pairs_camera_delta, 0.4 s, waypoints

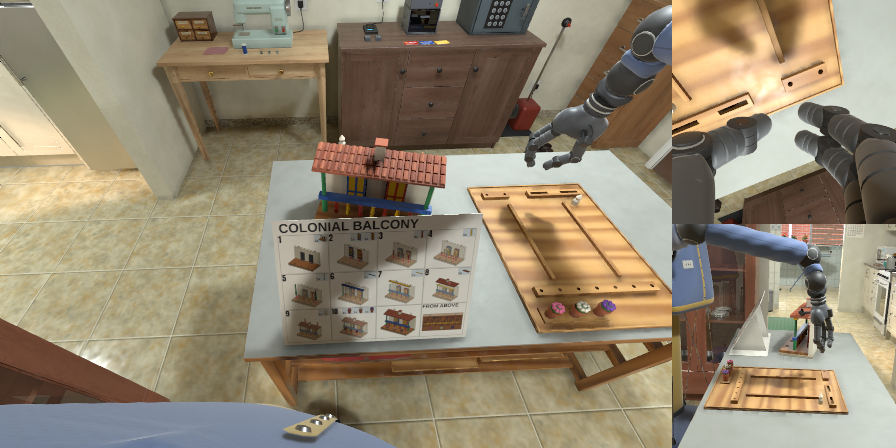R 591 -183 854, -12 49 86, -92 -38 9, 24, tips 0 -24 176, 15 23 178, -15 22 178. Base. Camera 1481, -1 -65 -76

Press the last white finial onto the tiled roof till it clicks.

position x=+144 y=+34 z=+31 rotation rx=+0.0 ry=+0.7 rz=-0.6 grip=-1 thumb thumb_x=+0 thumb_y=+0 thumb_z=+0 index index_x=+0 index_y=+1 index_z=+0 middle middle_x=+0 middle_y=+0 middle_z=+0 | base forward=+0 left=+0 turn_left=+0.0
